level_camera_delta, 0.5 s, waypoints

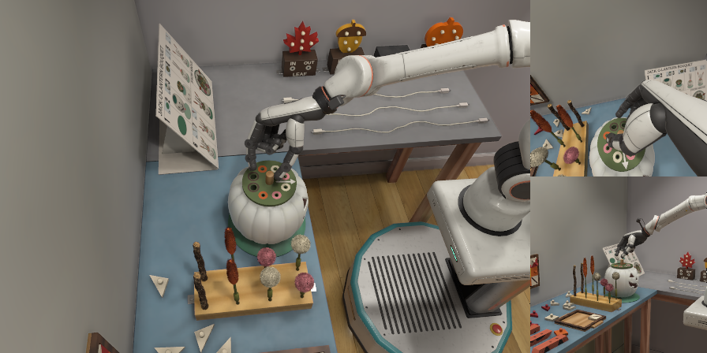R 25 782 591, -24 80 -55, -91 0 40, 26, tips 22 34 177, 22 99 178, 9 62 105, -14 57 94, -31 55 85. Base. Camera 1057, 2 81 59, 100 -3 0

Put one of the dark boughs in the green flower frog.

R351515368492446502500t500500500i500500500m500500500r500500500l501500500 B500500500
